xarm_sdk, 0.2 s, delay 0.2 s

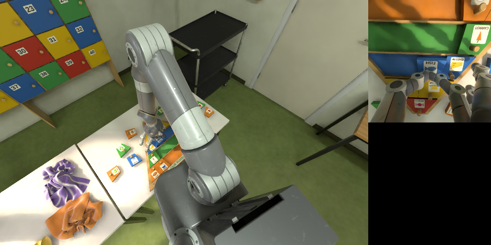R 480 77 50, 1 -3 -100, -27 96 -3, 0, tips 0 -12 174, 30 105 171, 0 5 176, -30 105 171. Base. Camera 1 125 945, 47 -24 -85, -45 -89 0
arm.set_servo_cartesian([479.7, 76.7, 50.1, -178.4, 0.2, -164.2])
arm.set_gripper_position(0)
arm.move_thumb(0.0, -12.3, 174.1)
arm.move_index(30.3, 104.7, 171.4)
arm.move_middle(0.0, 4.7, 176.0)
arm.move_ring(-30.3, 104.9, 171.3)
base.move(0.0, 0.0, 0.0)

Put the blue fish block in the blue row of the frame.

arm.set_servo_cartesian([483.0, 78.1, 67.8, -178.4, 0.2, -163.7])
arm.set_gripper_position(55)
arm.move_thumb(0.0, -24.4, 175.1)
arm.move_index(30.3, 120.5, 160.4)
arm.move_middle(0.0, 20.7, 177.0)
arm.move_ring(-30.3, 120.7, 160.3)
base.move(-0.2, 0.0, 0.0)
